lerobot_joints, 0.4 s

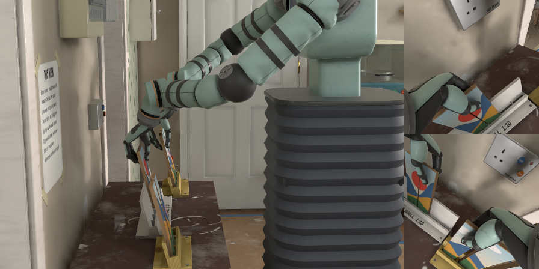R joints 42 55 -69 95 60 -53 80, 443 -210 158, -25 24 -94, 97 -1 -26, 5, tips 13 28 105, 17 46 106, 3 46 106. L joints 47 6 -51 61 48 -73 79, 496 -47 156, -26 -23 -94, -96 2 27, 6, tips 13 -29 104, 17 -48 105, 3 -48 105. Torso joints 330. Base. Camera 387 1573 531, -4 -98 -19, -100 4 0
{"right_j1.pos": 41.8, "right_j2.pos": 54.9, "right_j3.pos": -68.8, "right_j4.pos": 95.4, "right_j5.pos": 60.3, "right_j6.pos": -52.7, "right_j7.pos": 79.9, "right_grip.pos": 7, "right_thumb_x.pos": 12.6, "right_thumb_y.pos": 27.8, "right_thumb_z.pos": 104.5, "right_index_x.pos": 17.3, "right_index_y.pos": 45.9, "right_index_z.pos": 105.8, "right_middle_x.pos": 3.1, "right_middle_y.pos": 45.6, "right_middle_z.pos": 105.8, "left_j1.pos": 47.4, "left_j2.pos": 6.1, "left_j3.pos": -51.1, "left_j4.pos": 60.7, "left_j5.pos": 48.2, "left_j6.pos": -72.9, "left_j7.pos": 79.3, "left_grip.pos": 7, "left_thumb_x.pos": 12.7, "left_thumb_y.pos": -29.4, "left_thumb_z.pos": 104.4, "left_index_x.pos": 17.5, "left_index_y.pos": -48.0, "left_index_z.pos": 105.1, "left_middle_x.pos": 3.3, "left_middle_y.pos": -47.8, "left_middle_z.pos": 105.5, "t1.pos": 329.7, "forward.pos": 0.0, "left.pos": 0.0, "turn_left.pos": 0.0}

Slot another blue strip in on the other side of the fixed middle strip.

{"right_j1.pos": 42.4, "right_j2.pos": 55.8, "right_j3.pos": -68.5, "right_j4.pos": 96.7, "right_j5.pos": 61.2, "right_j6.pos": -53.6, "right_j7.pos": 80.4, "right_grip.pos": 0, "right_thumb_x.pos": 13.1, "right_thumb_y.pos": 32.8, "right_thumb_z.pos": 103.4, "right_index_x.pos": 17.1, "right_index_y.pos": 42.8, "right_index_z.pos": 104.8, "right_middle_x.pos": 3.4, "right_middle_y.pos": 42.2, "right_middle_z.pos": 104.4, "left_j1.pos": 47.7, "left_j2.pos": 6.4, "left_j3.pos": -50.5, "left_j4.pos": 61.8, "left_j5.pos": 48.8, "left_j6.pos": -74.5, "left_j7.pos": 79.9, "left_grip.pos": 16, "left_thumb_x.pos": 12.7, "left_thumb_y.pos": -25.4, "left_thumb_z.pos": 104.6, "left_index_x.pos": 18.3, "left_index_y.pos": -51.9, "left_index_z.pos": 105.2, "left_middle_x.pos": 3.3, "left_middle_y.pos": -51.0, "left_middle_z.pos": 105.6, "t1.pos": 329.7, "forward.pos": -0.2, "left.pos": 0.0, "turn_left.pos": 0.0}
